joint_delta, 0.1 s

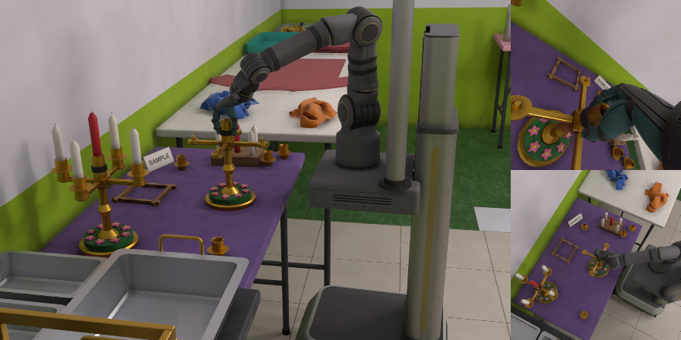R joints 54 -14 91 112 -24 54 77, 402 201 932, 0 -1 -100, 90 -44 0, 34, tips 9 14 104, 20 61 105, 5 61 105. Torso joints 427. Camera -139 1783 1460, 26 -89 -36, -96 -27 -4

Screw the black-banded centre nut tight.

R501499501500501500500509t502494500i500507500m500507500
